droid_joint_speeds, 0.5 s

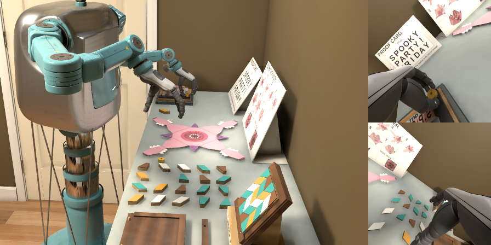R joints 88 54 -84 137 50 -88 82, 419 -181 257, 0 0 -100, 100 0 0, 96, tips 15 -12 123, 21 106 124, 4 106 125. L joints -26 36 45 95 58 -58 -20, 283 606 53, 0 0 -100, -97 -25 0, 25, tips 15 -28 124, 24 -66 126, 6 -69 125. Torso joints 362. Base. Camera 814 -1369 733, -25 89 -38, 96 27 3

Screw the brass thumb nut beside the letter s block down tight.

[0.00, 0.00, 0.00, 0.00, 0.00, 0.00, 0.00, 0.00, 0.000, 0.000, 0.000, 0.000, 0.000, 0.000, 0.000, 0.000, 0.000, 0.72, -0.56, -0.15, 0.29, -2.01, -0.84, 1.98, 0.79, 0.000, -0.009, 0.000, -0.002, 0.008, 0.000, 0.000, 0.008, 0.000, 0.000, 0.000, 0.000, 0.000]
